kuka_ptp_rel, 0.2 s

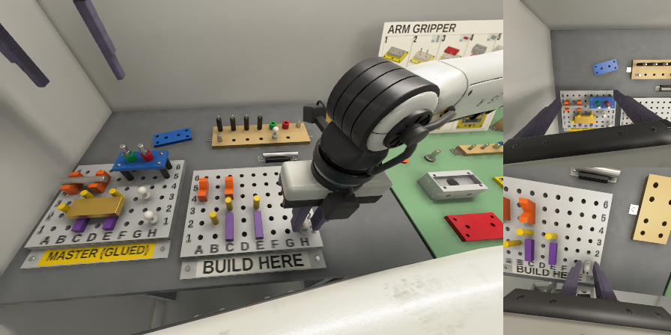R joints 99 46 -86 143 -78 91 -75, 260 -148 905, 0 0 -100, -14 -99 0, 29. L joints 125 21 -118 50 123 -101 24, 570 234 1087, 0 0 -100, 0 -100 0, 128. Torso joints 291. Base. Head -12 51. Camera 144 -16 1254, 61 -13 -78, -21 -98 0

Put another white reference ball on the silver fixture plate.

R: PTP_REL {A1 3.70, A2 -0.17, A3 3.01, A4 -2.52, A5 5.95, A6 2.05, A7 -1.58}
L: PTP_REL {A1 -0.05, A2 -0.04, A3 -0.01, A4 -0.07, A5 -0.01, A6 0.00, A7 -0.03}
